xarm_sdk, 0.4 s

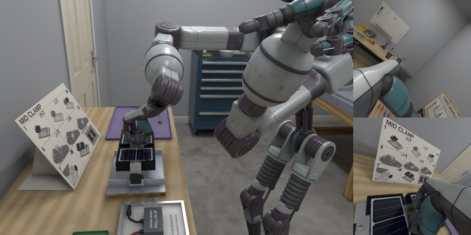R 734 3 133, 0 0 -100, 54 -84 0, 0, tips 21 44 133, 27 72 136, 9 55 79. L 636 526 579, 97 7 -24, 7 -100 -1, 119, tips 21 14 152, 30 -130 154, 6 -130 154. Base. Camera 941 859 612, -36 -85 -39, -93 38 3
right.set_servo_cartesian([733.6, 3.4, 133.3, -179.9, -0.3, 33.0])
right.set_gripper_position(0)
right.move_thumb(20.6, 43.7, 133.2)
right.move_index(27.2, 71.7, 136.3)
right.move_middle(9.0, 55.4, 78.8)
left.set_servo_cartesian([636.2, 525.9, 579.1, -176.8, -76.2, 0.9])
left.set_gripper_position(850)
left.move_thumb(21.5, 13.6, 151.9)
left.move_index(29.9, -129.6, 153.6)
left.move_middle(5.8, -130.1, 154.5)
base.move(0.0, 0.0, 0.0)

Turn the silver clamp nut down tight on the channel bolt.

right.set_servo_cartesian([733.0, 4.7, 131.2, -179.9, -0.2, 32.9])
right.set_gripper_position(6)
right.move_thumb(20.5, 42.7, 133.1)
right.move_index(26.4, 72.7, 136.3)
right.move_middle(9.0, 55.4, 78.7)
left.set_servo_cartesian([636.7, 526.5, 578.9, -176.9, -76.2, 1.0])
left.move_thumb(21.3, 13.5, 151.9)
left.move_index(29.9, -129.5, 153.6)
left.move_middle(5.8, -130.0, 154.5)
base.move(0.0, -0.1, 0.0)
